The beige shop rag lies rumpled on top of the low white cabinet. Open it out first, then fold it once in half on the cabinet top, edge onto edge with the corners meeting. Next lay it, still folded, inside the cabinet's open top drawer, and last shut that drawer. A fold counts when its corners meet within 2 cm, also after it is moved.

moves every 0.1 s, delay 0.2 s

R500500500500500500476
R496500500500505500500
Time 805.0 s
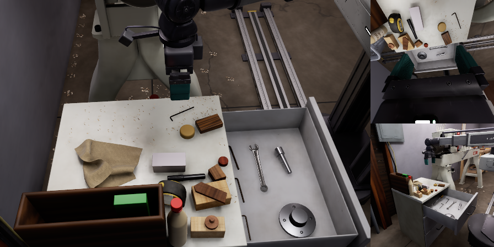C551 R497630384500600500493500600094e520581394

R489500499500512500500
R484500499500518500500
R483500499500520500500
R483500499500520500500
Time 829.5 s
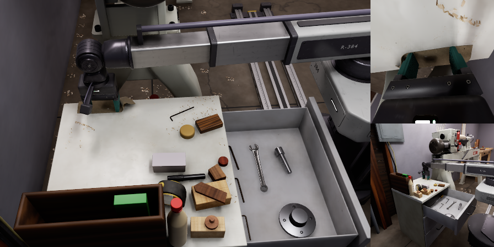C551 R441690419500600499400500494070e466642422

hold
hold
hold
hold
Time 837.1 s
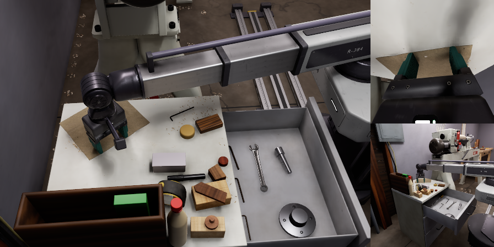C551 R450690388500600500423500436070e474642396

R493501487500520500500
R494501488500520500500
R494501489500520500500
R494501491500520500500
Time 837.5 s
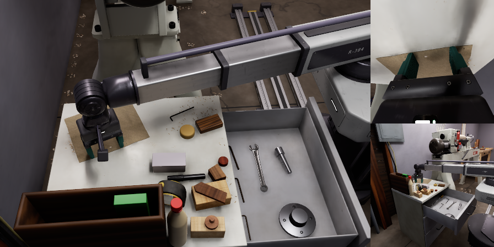C551 R447690383500600500409500459070e471642391

R494501492500520500500
R495501493500519500500
R496501495500512500500
hold
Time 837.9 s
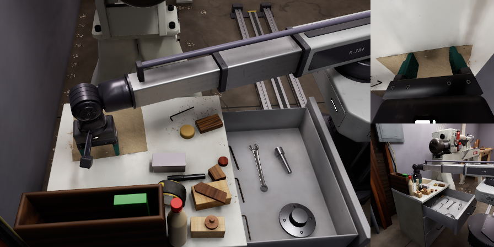C551 R445690379500600500401500485070e469642388

hold
hold
hold
hold
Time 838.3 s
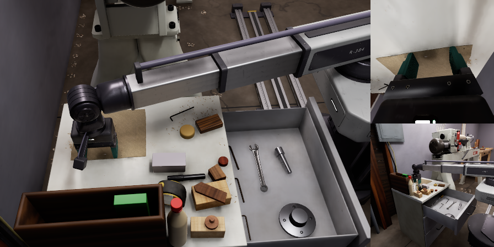C551 R444690378500600500400500492070e468642387

hold
R499499499
R499492499e500491498
R500482499e500483499
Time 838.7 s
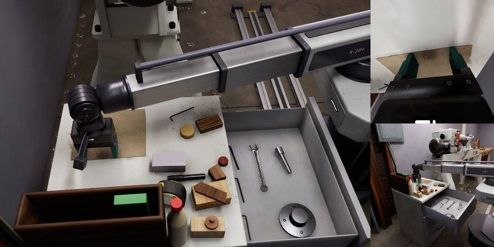C551 R444690378500600500400500492070e468642387

R500475500e501476499
R500477500e500477499
R500485500e500485500
hold
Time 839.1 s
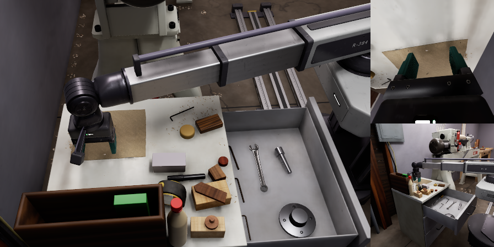C551 R444684378500600500400500492070e468636387

hold
hold
hold
hold
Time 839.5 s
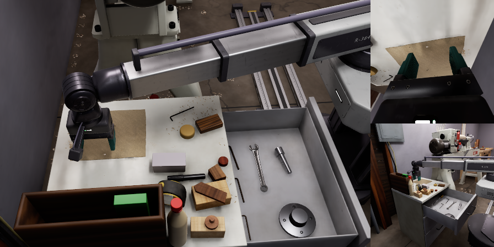C551 R444681378500600500400500492070e468632387

hold
hold
hold
hold
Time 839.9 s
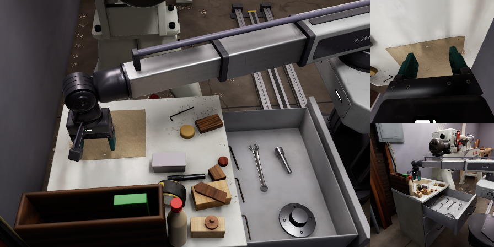C551 R444681378500600500400500492070e468632387

hold
hold
hold
hold
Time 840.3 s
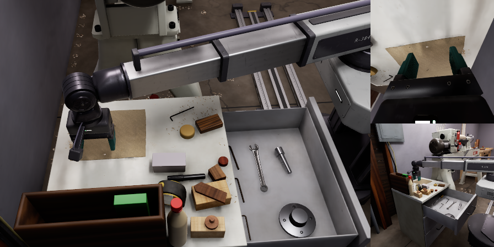C551 R444681378500600500400500492070e468632387

hold
hold
hold
hold
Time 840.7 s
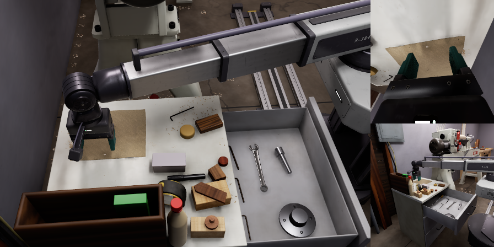C551 R444681378500600500400500492070e468632387

hold
hold
hold
hold
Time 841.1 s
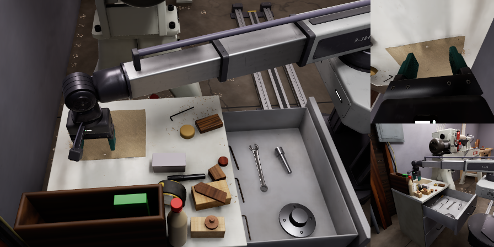C551 R444681378500600500400500492070e468632387

hold
hold
hold
hold
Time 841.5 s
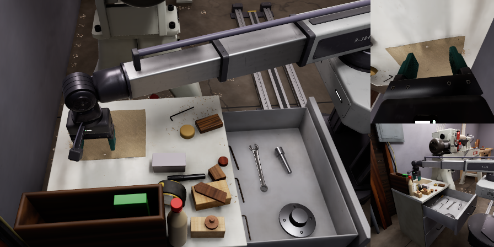C551 R444681378500600500400500492070e468632387

hold
hold
hold
hold
